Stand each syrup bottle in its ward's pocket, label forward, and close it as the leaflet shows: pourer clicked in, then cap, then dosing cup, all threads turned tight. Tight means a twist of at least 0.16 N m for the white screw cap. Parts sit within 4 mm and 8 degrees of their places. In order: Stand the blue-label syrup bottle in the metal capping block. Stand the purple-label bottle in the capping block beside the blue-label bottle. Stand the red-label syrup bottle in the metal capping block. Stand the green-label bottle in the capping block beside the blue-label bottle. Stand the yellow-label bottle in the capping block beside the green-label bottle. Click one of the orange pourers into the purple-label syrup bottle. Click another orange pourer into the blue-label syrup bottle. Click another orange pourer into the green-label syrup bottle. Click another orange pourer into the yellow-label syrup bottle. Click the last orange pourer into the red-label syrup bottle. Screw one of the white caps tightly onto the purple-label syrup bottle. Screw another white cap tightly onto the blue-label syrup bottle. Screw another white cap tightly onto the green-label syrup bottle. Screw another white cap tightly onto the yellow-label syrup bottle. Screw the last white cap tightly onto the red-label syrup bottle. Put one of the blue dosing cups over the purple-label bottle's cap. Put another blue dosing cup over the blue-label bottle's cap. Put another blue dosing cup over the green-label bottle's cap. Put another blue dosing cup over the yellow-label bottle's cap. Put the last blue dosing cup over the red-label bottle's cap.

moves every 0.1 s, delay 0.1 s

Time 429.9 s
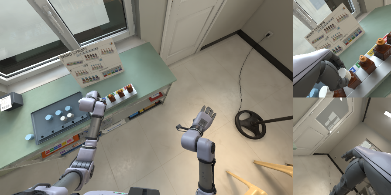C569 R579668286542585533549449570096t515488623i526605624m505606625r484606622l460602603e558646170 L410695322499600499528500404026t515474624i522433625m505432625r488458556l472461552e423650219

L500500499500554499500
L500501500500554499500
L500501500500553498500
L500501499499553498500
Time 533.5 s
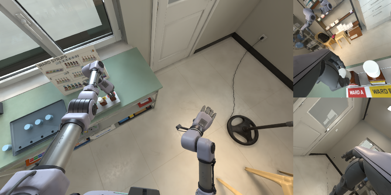C569 R579668286542585533549449570096t515488623i526605624m505606625r484606622l460602603e558646170 L428696335500600500422500562028t518475624i522432625m505432626r488457556l472460551e430616282

L500501499500473500500t500501500i500499500m500499500
L500501498500465500500t500503500i500496500m500496500
L500500499500461499500t500504500
L500500499500460499500t500503500i500497500
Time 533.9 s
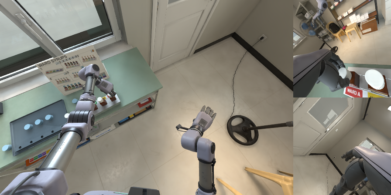C569 R579668286542585532549449570096t515488623i526605624m505606625r484606622l460602603e558646170 L428696334499600500405499531032t518476624i523430625m505430626r488457556l472460551e423628271

L500500499500459499500t499501500r500502504l500501503
L501500499501460499500t498501500r500501505l500501504
L500500500501462499500r500501505l500501506
L500500500501476499500t498501500r500501505l500501505
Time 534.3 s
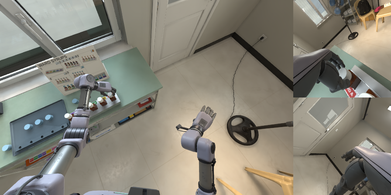C569 R579668286542585533549449570096t515488623i526605624m505606625r484606622l460602603e558646170 L428696334500600499404499473037t517479624i523427625m505427626r488458559l473461553e416639252

Lr500501505l500501504
Lr500502504l500501503
L500501500500500500500
Lt500499500i500502500m500502500
